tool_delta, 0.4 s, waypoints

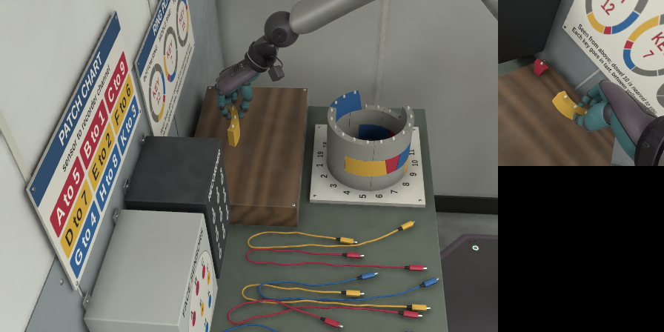R -103 969 1129, -4 100 -1, -99 -4 -13, 3, tips 15 34 124, 16 61 125, 7 44 67, -10 40 59, -21 40 53. Base. Camera 1064, -5 71 70, 100 7 0

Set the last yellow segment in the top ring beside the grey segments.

R498395457500503470498t501511497i501489496m500501497r499502498l500501498 B500500500
